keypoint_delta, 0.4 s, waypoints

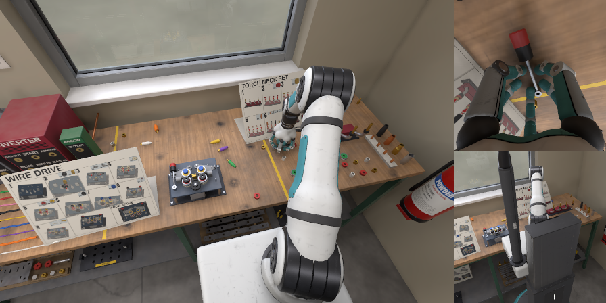R 265 833 667, 0 100 0, -85 0 -53, 34, tips 0 -25 146, 24 -8 147, 15 21 147, -15 21 146, -24 -8 146. Base. Camera 1702, 0 80 60, 100 0 0

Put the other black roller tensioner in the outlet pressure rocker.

R501462500513501501488501498t500492500i507498500m504505500r496505500l493497500 B500500500
